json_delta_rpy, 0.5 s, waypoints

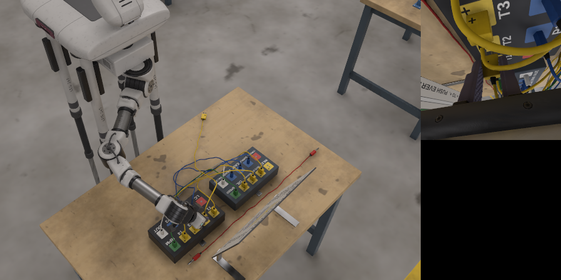R 802 -160 104, 0 57 -82, -100 0 0, 23. Base. Camera 1441 -770 1649, -45 45 -77, 70 72 1

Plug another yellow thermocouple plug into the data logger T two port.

{"arm": {"position": {"x": 0.1, "y": -0.2, "z": -26.6}, "grip": 0.00}, "base": {"forward": -0.3, "left": 0.2, "turn_left": 0.0}}
